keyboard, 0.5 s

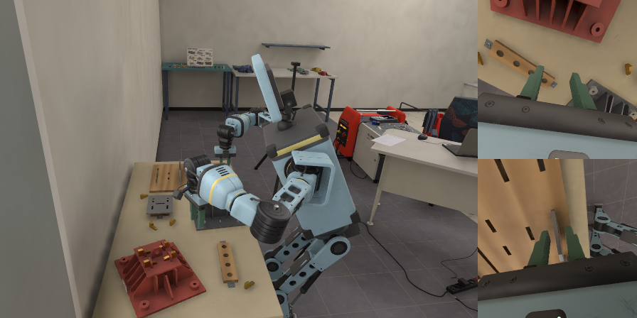R -39 775 1656, 1 100 1, 99 -1 16, 26. L -112 672 993, 0 100 0, -56 0 83, 44. Base. Camera 1677, 2 40 92, 100 -5 0

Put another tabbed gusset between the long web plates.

R> f10
